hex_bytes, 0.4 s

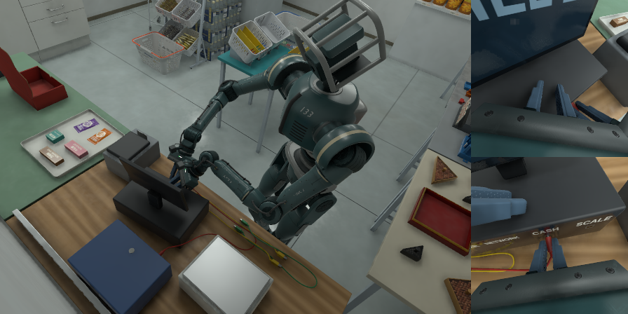R -164 1030 789, -34 73 -59, -87 -1 49, 11. L -161 979 709, -70 69 -19, -26 0 96, 24. Base. Camera 1080, 7 74 67, 99 -10 0

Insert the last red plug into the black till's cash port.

832800829800800800FFF800800800800800800C74800800800
